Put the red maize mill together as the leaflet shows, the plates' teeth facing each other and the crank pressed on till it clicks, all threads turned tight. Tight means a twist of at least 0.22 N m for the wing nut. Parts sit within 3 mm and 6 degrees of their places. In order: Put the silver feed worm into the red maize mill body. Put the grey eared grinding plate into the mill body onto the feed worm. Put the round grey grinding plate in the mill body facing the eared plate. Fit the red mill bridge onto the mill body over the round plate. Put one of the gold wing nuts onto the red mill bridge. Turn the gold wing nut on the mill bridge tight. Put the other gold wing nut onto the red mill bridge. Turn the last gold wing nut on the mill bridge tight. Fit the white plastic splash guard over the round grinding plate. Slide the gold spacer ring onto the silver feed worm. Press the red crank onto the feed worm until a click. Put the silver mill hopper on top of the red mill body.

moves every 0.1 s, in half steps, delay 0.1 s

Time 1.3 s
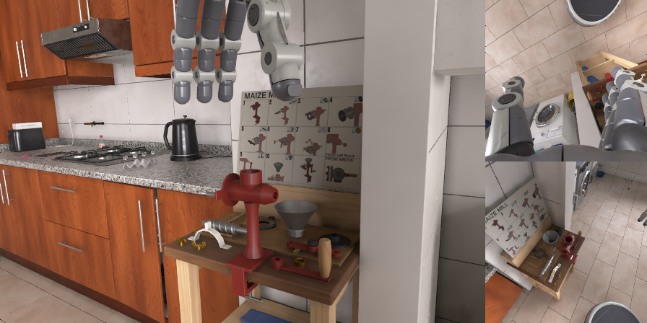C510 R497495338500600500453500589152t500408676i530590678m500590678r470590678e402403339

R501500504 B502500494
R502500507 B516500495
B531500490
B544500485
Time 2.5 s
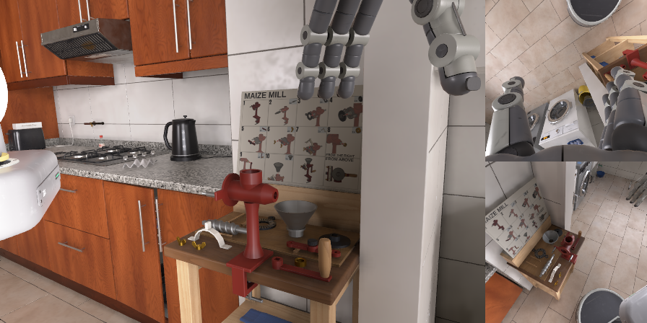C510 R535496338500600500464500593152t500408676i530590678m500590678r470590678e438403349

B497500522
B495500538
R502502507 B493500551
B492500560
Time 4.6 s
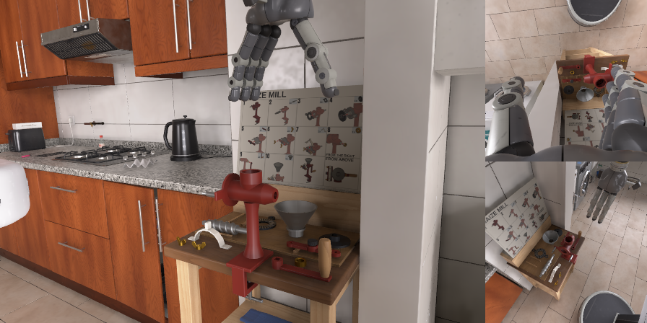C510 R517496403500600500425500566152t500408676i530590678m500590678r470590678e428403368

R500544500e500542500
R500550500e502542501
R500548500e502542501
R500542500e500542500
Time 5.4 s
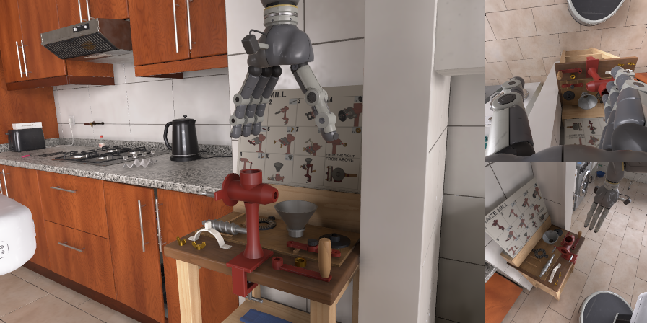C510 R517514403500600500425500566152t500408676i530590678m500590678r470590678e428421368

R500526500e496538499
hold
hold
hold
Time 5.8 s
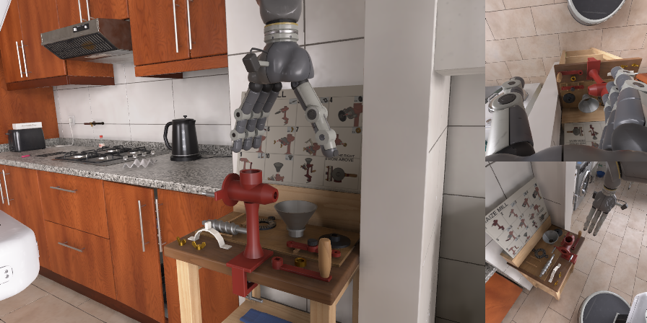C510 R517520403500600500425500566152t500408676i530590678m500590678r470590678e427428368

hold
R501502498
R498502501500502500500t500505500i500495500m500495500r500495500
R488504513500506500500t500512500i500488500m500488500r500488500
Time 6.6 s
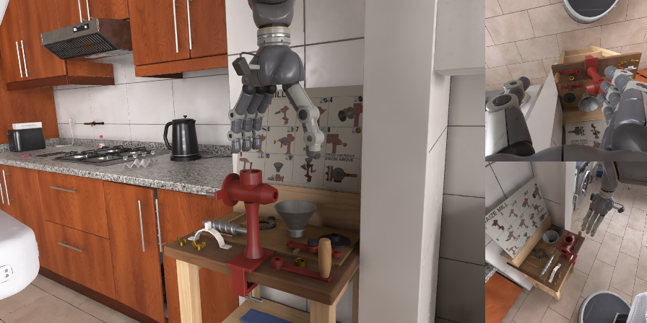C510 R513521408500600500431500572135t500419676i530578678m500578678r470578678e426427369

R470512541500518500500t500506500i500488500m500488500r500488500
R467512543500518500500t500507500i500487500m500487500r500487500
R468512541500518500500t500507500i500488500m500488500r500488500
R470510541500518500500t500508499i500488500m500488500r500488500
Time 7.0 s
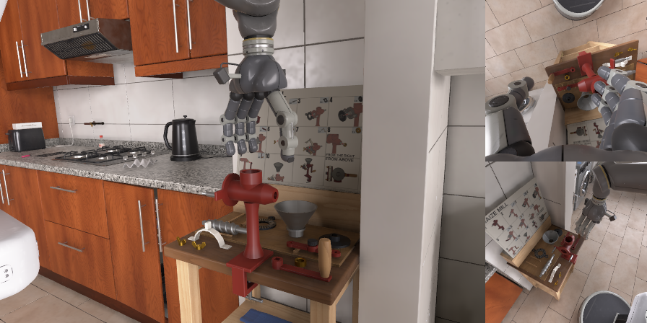C510 R508523416500600500440500580116t500426676i530566678m500566678r470566678e423426372

R469512543502518501500t500509499i500488500m500488500r500488500
R470514541502518501500t500510499i500488500m500488500r500488500
R470514541500518500500t500510500i500488500m500488500r500488500
R469514543500518500500t500511500i500488500m500488500r500488500
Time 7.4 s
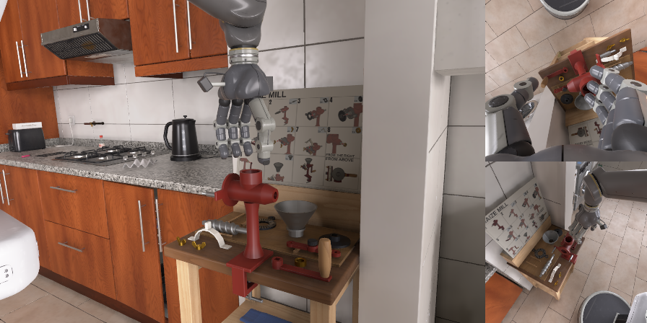C510 R500526426500600500454500589090t500436676i530549678m500549678r470549678e422426374

R469514543500518500500t500511500i500488500m500488500r500488500
R470514541500518500500t500511500i500490500m500490500r500490500
R472516542502518501500t500512500i500495500m500495500r500495500
R472518542502518501500t500512500i500497500m500497500r500497500
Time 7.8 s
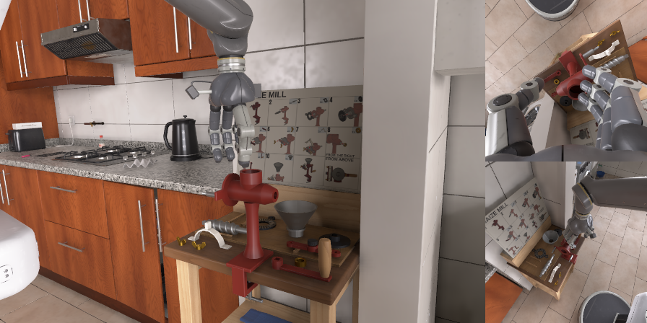C510 R493530436500600499467501595065t500448676i530536678m500536678r470536678e421427377

R472518542500518500500t500512500
R474518543500518500500t500503500
R474518543500518500500t500507499i500495499m500495499r500495499
R476520541502518501500t500504500i500499500m500499500r500499500
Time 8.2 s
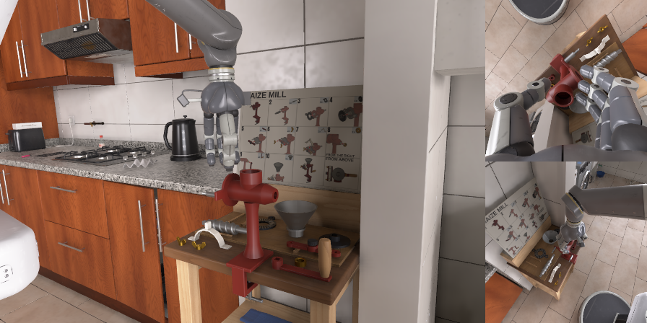C510 R487534445500600499481501598050t500460676i530533678m500533678r470533678e422428381

R476522541502518501500t500505500
R476524541500518500500t500503500i500499500m500499500r500499500
R478526542500518500500t500512497i500494499m500494499r500494499
R478528542500518500500t500501500i500501500m500501500r500501500
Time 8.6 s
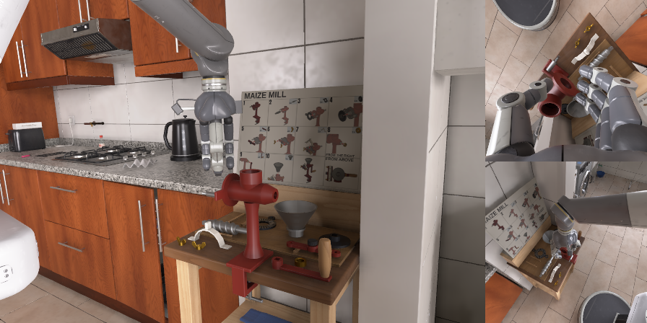C510 R482539455500600499495501600044t500464676i530531678m500531678r470531678e423430386

R481528540502518501500
R482528541502518499500
R485530537501518498500
R485534537500518500500
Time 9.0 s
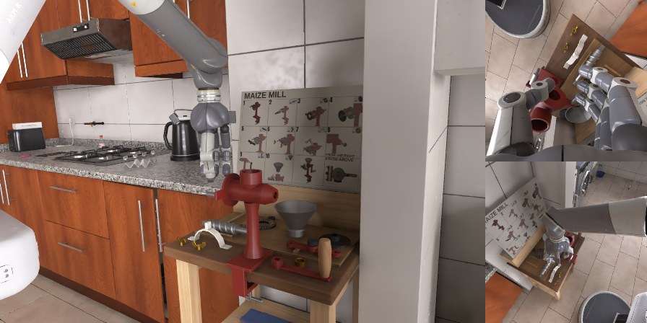C510 R477545464500600500510500600042t500466675i530532678m500532678r470532678e425433393

R487536538502518501500
R490536537502518501500
R492536535501518498500
R492540535500518500500
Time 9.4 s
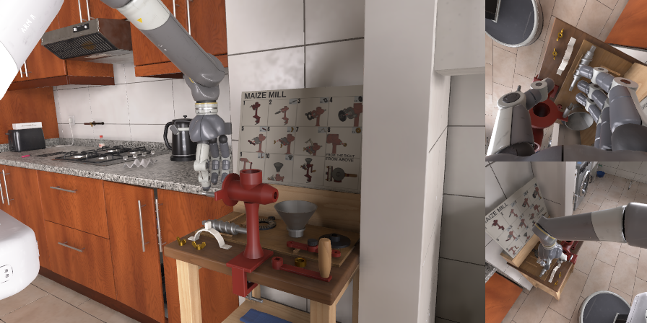C510 R475553472500600500524500597043t500465675i530532678m500532678r470532678e427437400

R494542536502518501500
R497544532502518499500
R500544529501516498500
R500544529500516500500
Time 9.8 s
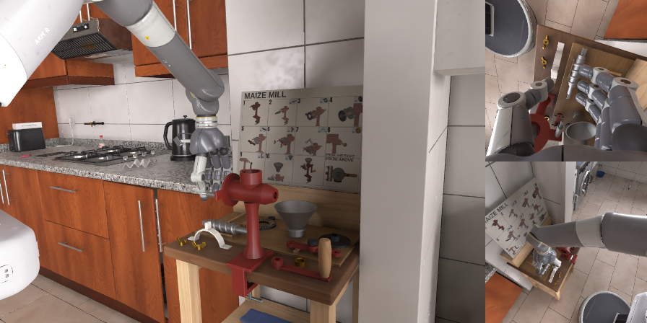C510 R474562480500600500538500593044t500465675i530532678m500532678r470532678e430443408

R503544528500516500500
R505544526502516499500
R506544522502514499500
R504540516500510500500
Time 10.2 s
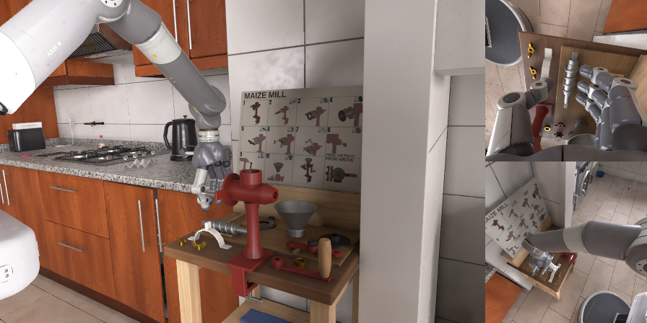C510 R474571486500600499547501588044t500465675i530532678m500532678r470532678e432449415

R503532511500506500500
R501522504
R500512500502502499500
hold
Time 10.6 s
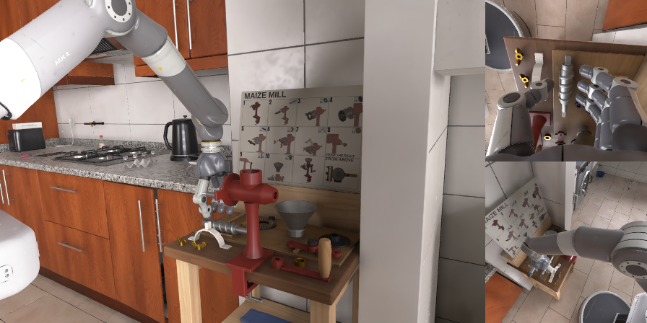C510 R475579489500600499554501584044t500465675i530532678m500532678r470532678e434454419

hold
R500502500
R502506499
R502510499
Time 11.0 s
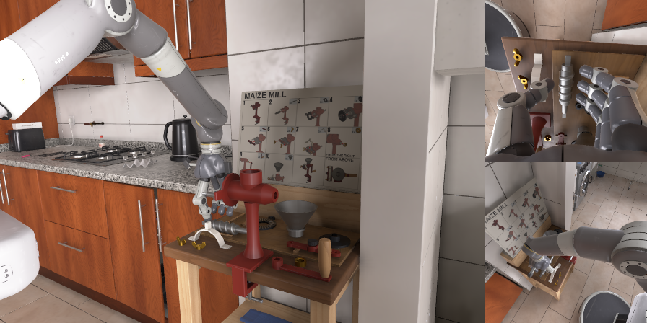C510 R475580489500600500554500584044t500465675i530532678m500532678r470532678e434454419

R502514501
R500516500
R500518500
R502518501
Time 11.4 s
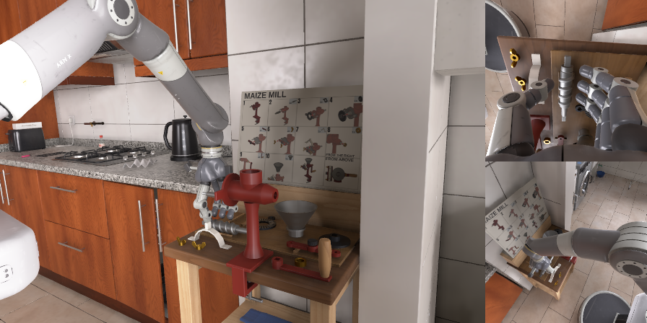C510 R475583489500600500554500584044t500465675i530532678m500532678r470532678e435456420

R502518501
R502518501
R502516501
R502514501
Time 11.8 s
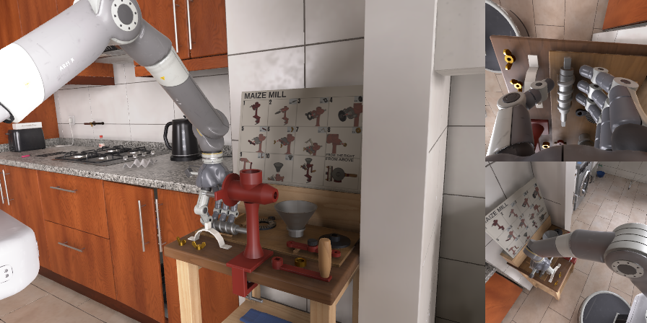C510 R476587489500600500554500584044t500465675i530532678m500532678r470532678e436458422

R500512500
R500508500
hold
hold
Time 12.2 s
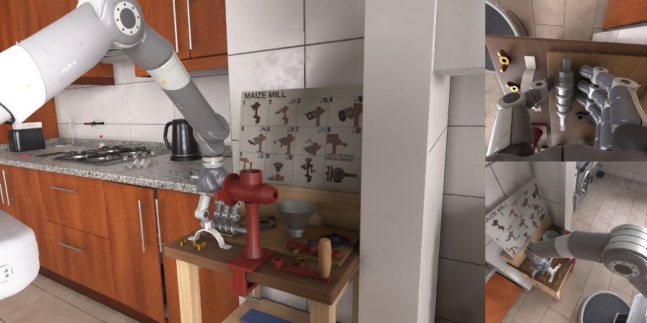C510 R476590489500600500554500584043t500465675i530532678m500532678r470532678e436459422

Rt500504500i500496500m500496500r500496500
hold
Ri500496500m500496500r500496500
Rt500499500i500496500m500496500r500496500
Ri500496500m500496500r500496500
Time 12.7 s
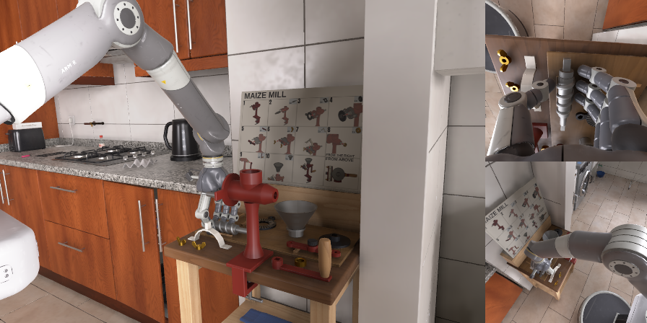C510 R476590489500600500554500584037t500468675i530529678m500529678r470529678e436459422

Ri500496500m500496500r500496500
Ri500496500m500496500r500496500
Ri500496500m500496500r500496500
Ri500496500m500496500r500496500
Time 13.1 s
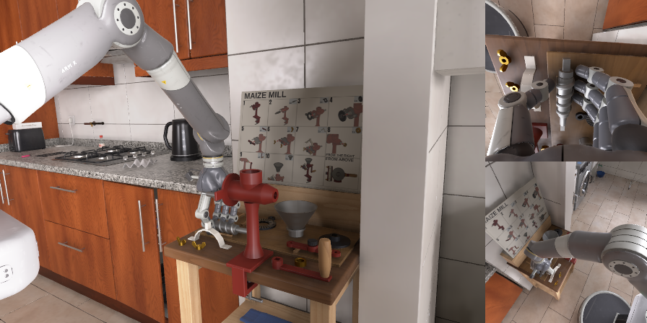C510 R476590489500600500554500584035t500467675i530525678m500525678r470525678e436459422

Ri500496500m500496500r500496500
Ri500496500m500501500r500501500
Ri500496500m500501500r500501500
Ri500496500
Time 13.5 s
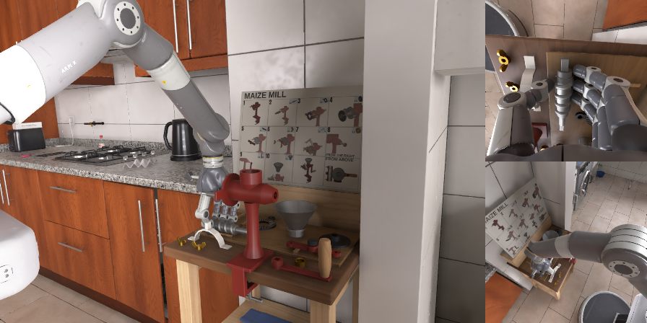C510 R476590489500600500554500584033t500466675i530520678m500522678r470522678e436459422

Ri500496500
Rt500505499i500498499m500498499r500498499
Rt500517495i500493497m500491497r500491497
Rt500527490i500487494m500486495r500486495
Rt500529489i500485494m500484495r500484495
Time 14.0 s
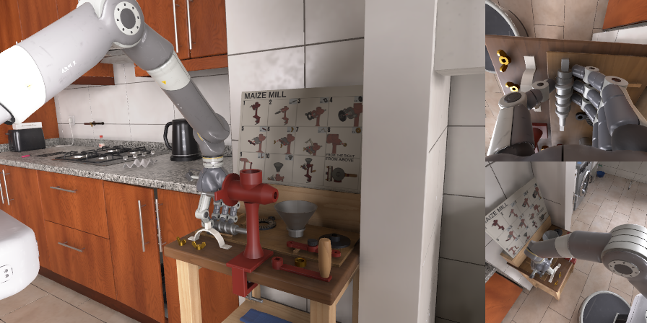C510 R476590489500600500554500584029t500469675i530517677m500522677r470522677e436459422

Ri500484494m500484495r500483495
hold
hold
R498494499m500484494
R501488498
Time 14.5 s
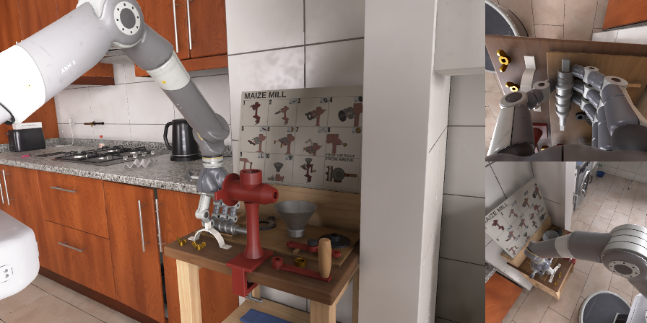C510 R476590489500600500554500584028t500471674i530517677m500522677r470522678e436459422

R502478501
R502470501
R500466500
R498464499
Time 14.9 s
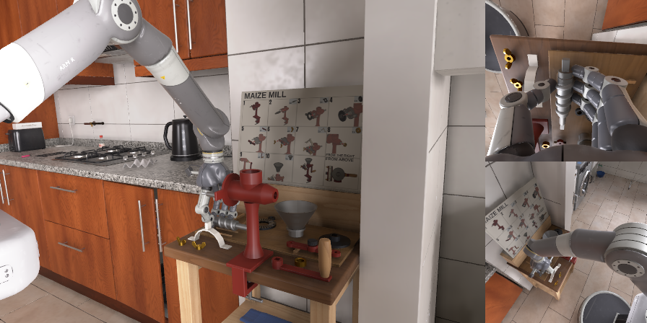C510 R476585489500600500554500584028t500471674i530517677m500522677r470521678e436458421

R498470499
R499480502
hold
hold
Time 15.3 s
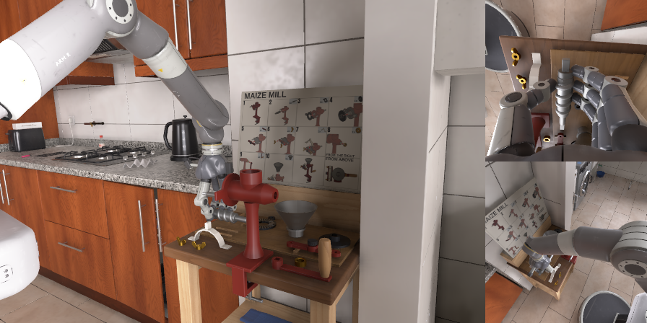C510 R476580489500600500554500584028t500471674i530517677m500522677r470521678e434455419

hold
R480474488
R458448480501500498500
R443428474501500496500
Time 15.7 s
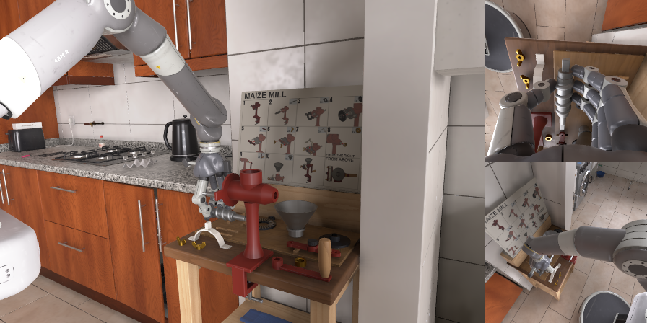C510 R473577488500600500554500584028t500471674i530517677m500522677r470522678e433453418

R439422466r500483493
R447422460499500498500
R458426455499500498500
R476440458
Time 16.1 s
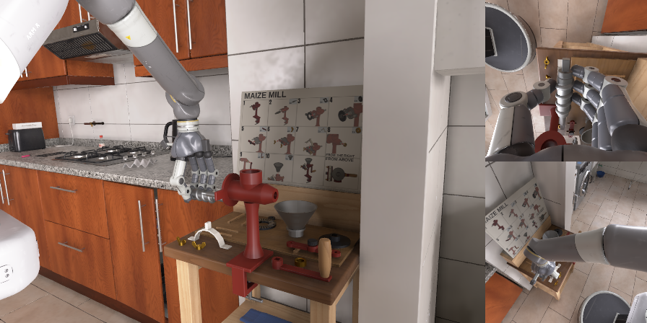C510 R461561480503600502554497584028t500471674i530517677m500522677r470521678e422439408

R495460467500500500500
R505480481
R507492491
hold
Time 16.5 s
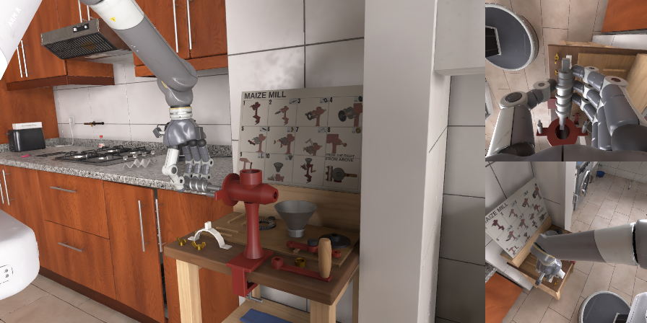C510 R459554474503600502554496584028t500471674i530517677m500522677r470521678e417432399

hold
hold
R503498497496500499500
R507498496494498500500
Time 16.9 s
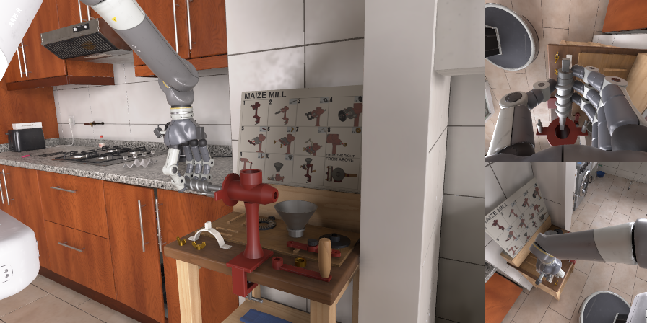C510 R460554474503600502554497584028t500471674i530517677m500522677r470521678e417433399

R514498494494498500500
R520498489496500501500
R525496484
R531496479
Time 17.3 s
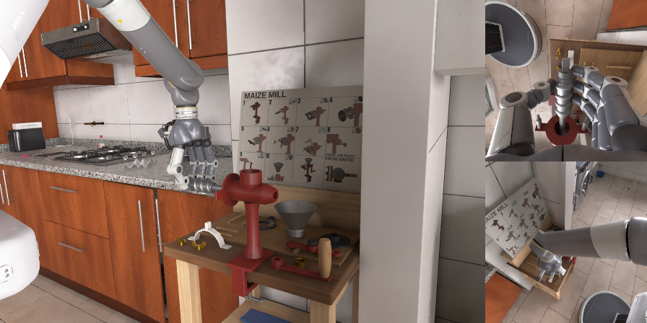C510 R463554472502600498554501584028t500471674i530517677m500522677r470521678e419434401

R538496475
R541498472
R543498471
R543498472
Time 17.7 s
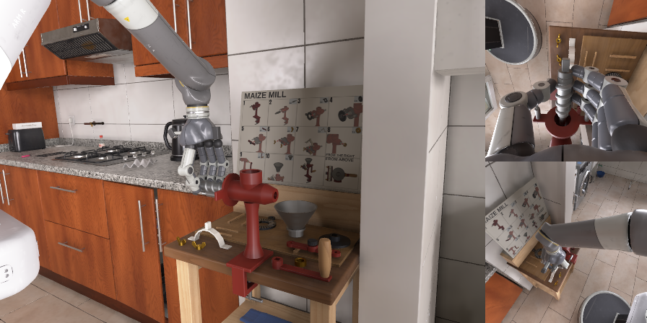C510 R472554467501600498554501584028t500471674i530517677m500522677r470521678e421434399

R536496477
R528496481
R521496485499500498500
R518498488
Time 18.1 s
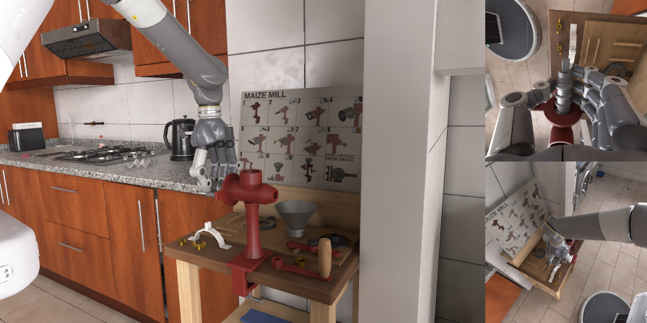C510 R479554462501600498554501584028t500471674i530517677m500522677r470521678e424434397

R512498493
R507498496
Rt500526490i500486495r500482492
hold
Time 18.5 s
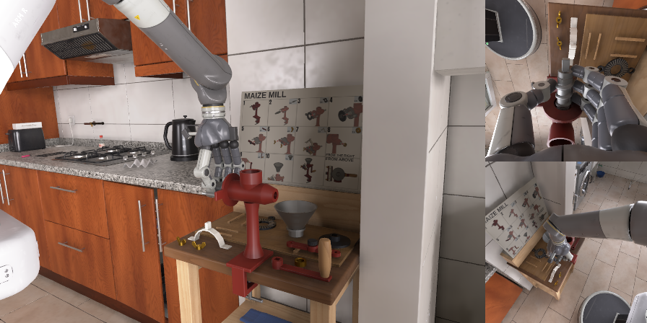C510 R481554461502600498554501584028t500471674i530517677m500522677r470521678e425435397

hold
R501498498500500500500t500514496i500492498m500492498r500491497
Rt500501500i500499500m500500501r500500501
R500498500t500499500i500501500m500501500r500501500
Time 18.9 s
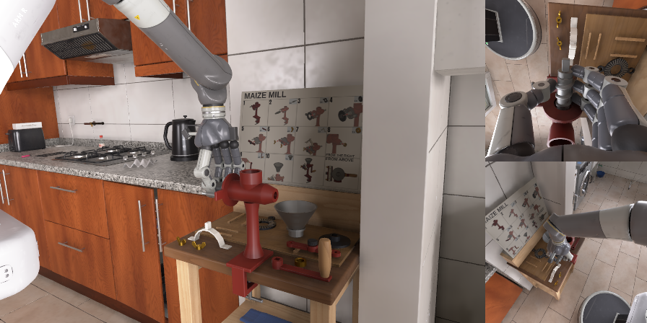C510 R481554460502600498554501584028t500470675i530517678m500522678r470522678e425435397

Rt500497500i500503500m500503500r500503500
Rt500497499i500504499m500504499r500504499
hold
Rt500498500r500504500
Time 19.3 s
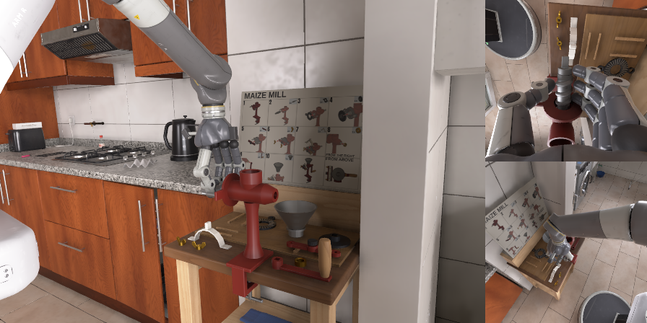C510 R481554460502600498554501584035t500467675i530521677m500525678r470524678e425434397

Rt500501500i500501500r500504500
R492502506t500503500
R479502515t500504500r500504501
R464500523r500504501
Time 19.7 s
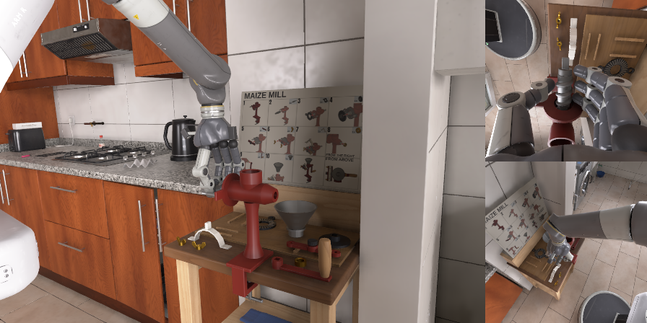C510 R480554461502600498554500584036t500467675i530522677m500527677r470525677e425434397

R455500529r500504501
R452502530r500504501
R450500530i500504500m500503500r500503500
R452500530t500499501i500508501r500503500
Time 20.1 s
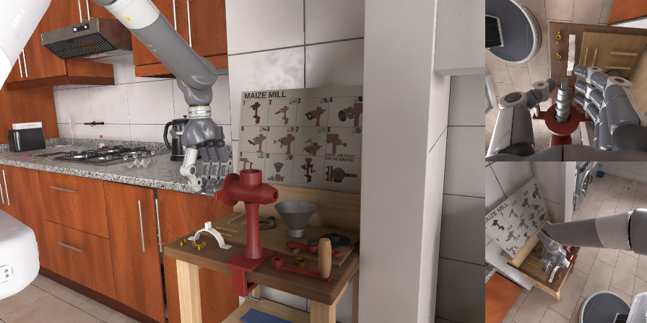C510 R472554467502600498554501584034t500470675i530522677m500527677r470528678e422434399

R455500529t500498501i500508501m500504501
R464500523i500506501
R475498514t500498501
R484500504
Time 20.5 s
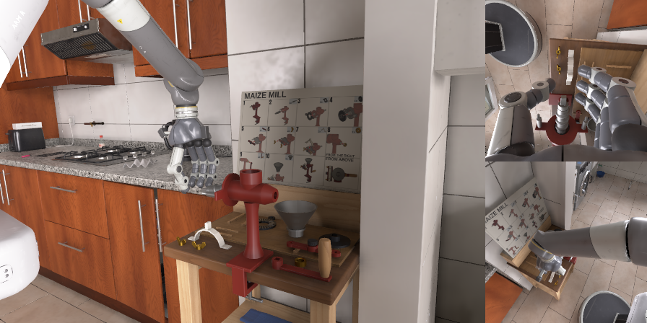C510 R462554473502600498554501584039t500468675i530530678m500531678r470531678e419434401

R488504492501500502500
R487508486
R484508481
R483510481502502501500
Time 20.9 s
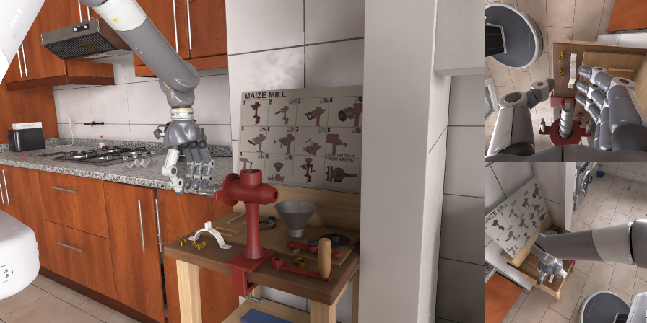C510 R459555471501600498554501584040t500467676i530530678m500531678r470531678e418433400

R484510481503502503500
R490506485
R494504490
R500502494
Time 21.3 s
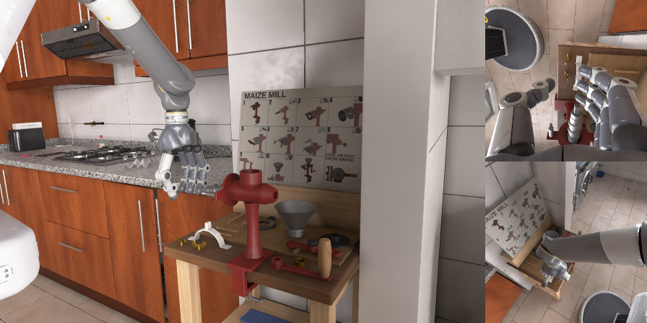C510 R456557468500600500554500584040t500467676i530530678m500531678r470531678e416431397

R511502489
R518500486
R518500488
R513498491
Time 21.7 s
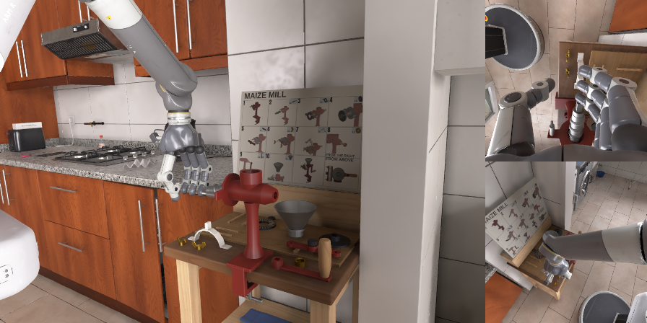C510 R458557466500600500554500584040t500467676i530530678m500531678r470531678e417431396

R510494493
R510492494
R507490496
R504490499r500499500
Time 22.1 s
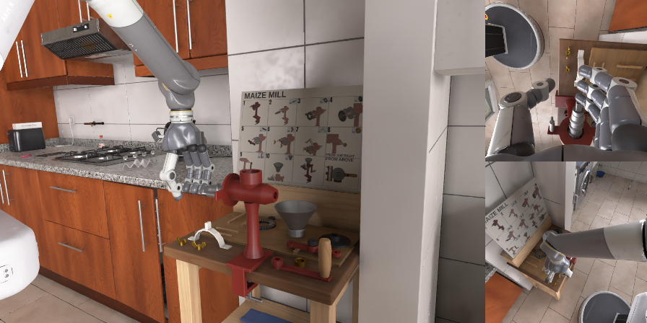C510 R460556465500600500554500584040t500467676i530530678m500531678r470531678e417431395

R505492497
R505494495
R505494495
R505496497
